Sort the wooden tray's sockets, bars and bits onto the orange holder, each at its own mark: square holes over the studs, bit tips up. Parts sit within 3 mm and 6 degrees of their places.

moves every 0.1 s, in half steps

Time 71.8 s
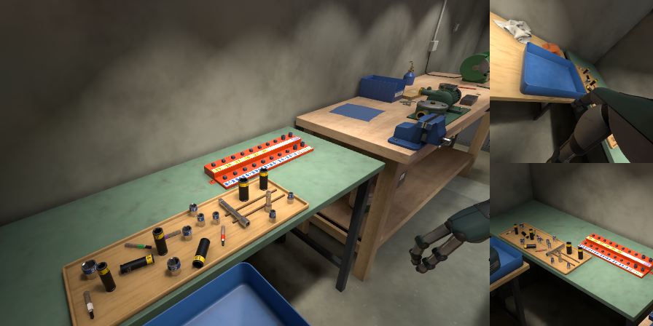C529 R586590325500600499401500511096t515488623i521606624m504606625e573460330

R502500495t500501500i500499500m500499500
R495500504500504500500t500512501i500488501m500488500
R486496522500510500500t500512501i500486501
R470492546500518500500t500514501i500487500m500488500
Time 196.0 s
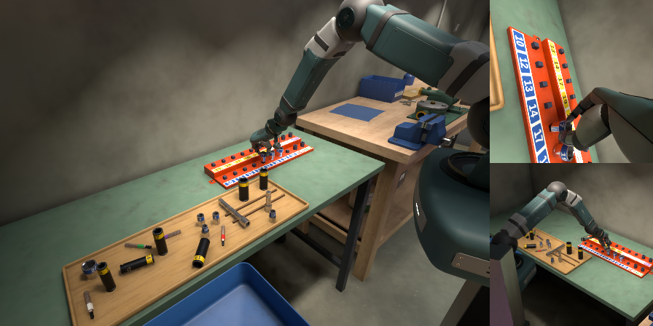C529 R514619489519592535411500547009t515529624i515563625m506545563e563500415

R504512501
R504514501
R504512499
hold
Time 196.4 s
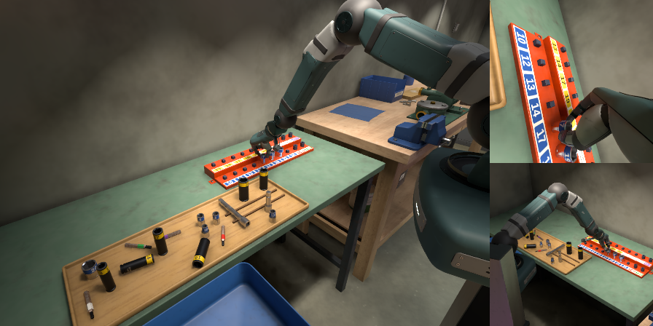C529 R514622490519592535412501547009t515529624i515563625m506545563e563502416

hold
hold
Rt501505499i501494499
Rt501500500i500499500
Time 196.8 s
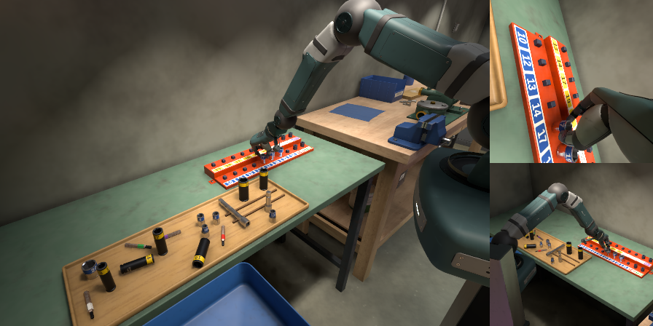C529 R514622489519592535411500547010t515529624i515564626m506545563e563502416

Rt500498500i500502500
Rt500496500i500504500
Rt500489500i500510500m500500502
Rt500489500i500512499m500499505
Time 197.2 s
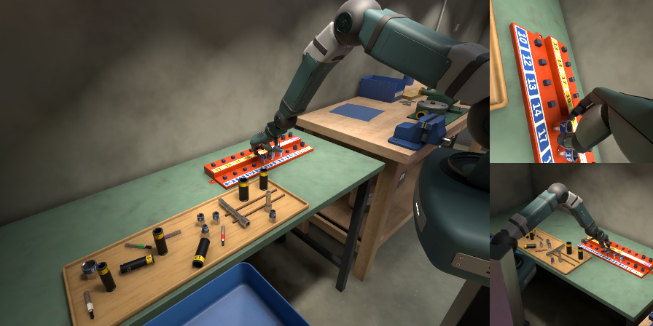C529 R515622489519592535412501547021t515522624i515571626m506545564e563502416

Ri500508500m500500506
Rm500500506
Rm500500506
hold
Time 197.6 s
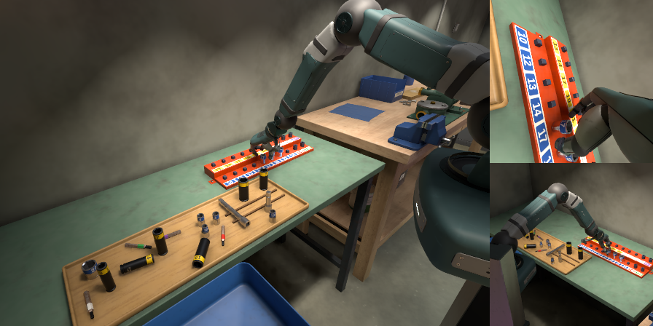C529 R515622489519592535412501547029t515517624i515577626m506544572e563502416

hold
Rm500500501
R504490499
R504472499
R500458490
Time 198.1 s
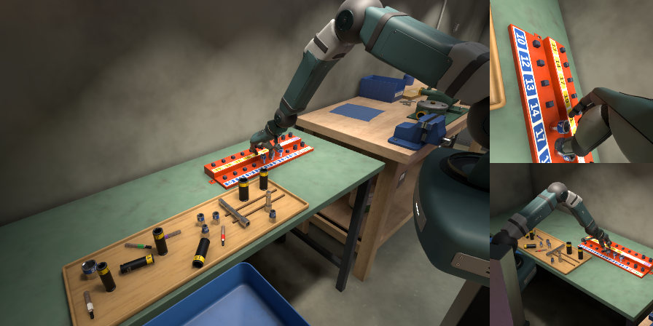C529 R515620489519592535412501547029t515516624i515577626m506544574e563500415

R494448475498500502500
R488452457495500503500
R485460444493500506500
R481470435493500506500
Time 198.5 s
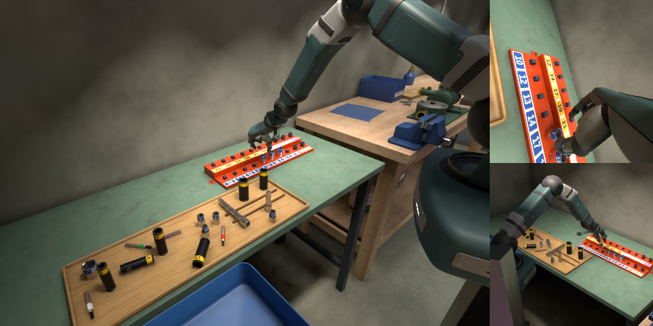C529 R512610481517593533411500547029t515516624i515577626m506544574e564490409

R480476431491500506500
R478482427491500504500
R478486427491500504500
R478488427491500504500
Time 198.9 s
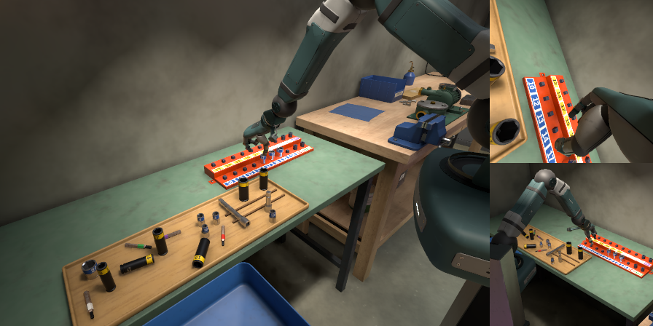C529 R507606466513595527411499546029t515516624i515577626m506544574e562483402

R478488427491500504500
R478488429491498504500
R479490433491498504500
R479492435493498504500
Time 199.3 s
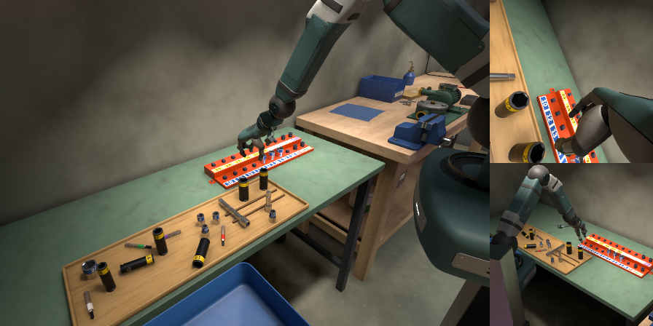C529 R502604452510597521411499546029t515516624i515577626m506544574e561479396

R479496435493498504500
R479500433491498504500
R479504433490498502500
R483514442492498502500
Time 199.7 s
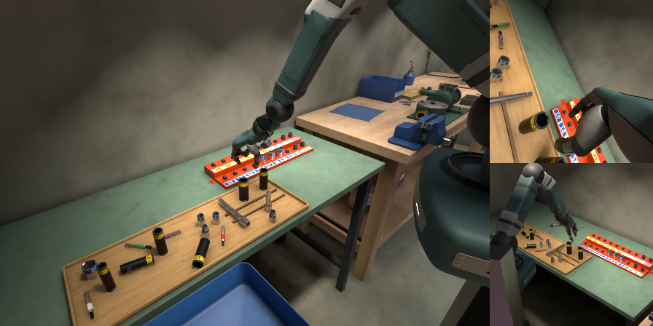C529 R498604438507599515410500545029t515516624i515577626m506544574e559477390

R486526454494498501500
R491530469
R497526484
R499516494
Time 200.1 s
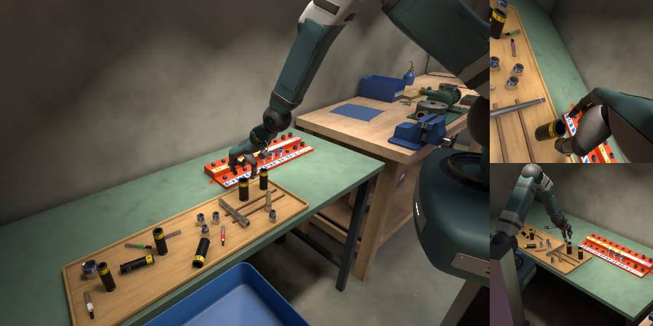C529 R496609432507599513410501544029t515516624i515577626m506544574e555479389

hold
hold
hold
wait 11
R500494500498502502500t500503500i500496499
